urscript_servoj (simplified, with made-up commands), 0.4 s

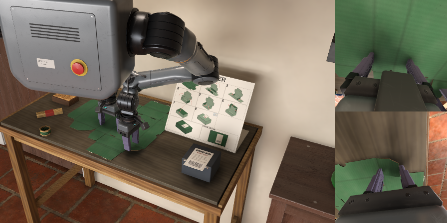R joints 53 20 -103 105 -73 -42 100, 263 -58 55, 4 -1 -100, -95 30 -4, 45. L joints 61 20 -104 82 -61 -24 132, 407 90 30, 1 -1 -100, -30 -95 0, 92. Torso joints 569. Base. Camera -844 -468 927, 83 19 -52, 24 -97 2
right: servoj([0.9247, 0.3515, -1.8025, 1.8241, -1.2753, -0.7389, 1.7417])
right: rq_move(132)
left: servoj([1.0664, 0.3504, -1.8214, 1.4324, -1.0614, -0.4172, 2.2980])
left: rq_move(4)
set_torso([0.569])
set_base([0.000, 0.000, 0.0000])

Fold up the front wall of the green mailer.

right: servoj([1.0646, 0.3789, -1.8447, 1.8692, -1.2625, -0.6259, 1.7738])
right: rq_move(135)
left: servoj([1.0503, 0.3391, -1.8359, 1.4113, -1.0494, -0.4098, 2.2741])
left: rq_move(0)
set_torso([0.568])
set_base([0.000, 0.000, -0.0001])
